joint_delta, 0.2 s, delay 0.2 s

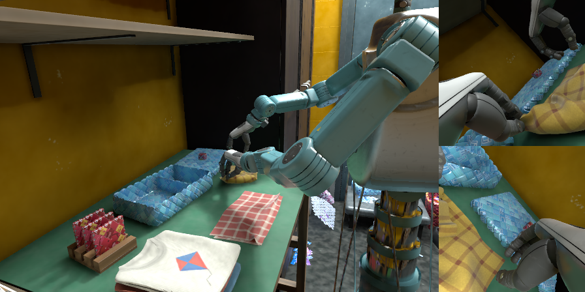R joints 52 34 -63 90 31 -59 42, 558 -157 859, 1 0 -100, 98 22 1, 24, tips 15 27 124, 21 67 125, 4 67 125. L joints 43 28 -77 91 -32 -36 86, 542 32 850, 52 -25 -82, -74 35 -57, 0, tips 14 -34 124, 21 -47 124, 5 -46 125. Torso joints 349. Base. Camera 169 944 1258, 38 -88 -30, -92 -38 -5

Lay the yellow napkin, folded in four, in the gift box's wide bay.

R512466496449495505495500t500500500i500500500m500501500 L500500500500500501500500t502490497i500505498m500503499 B500500500
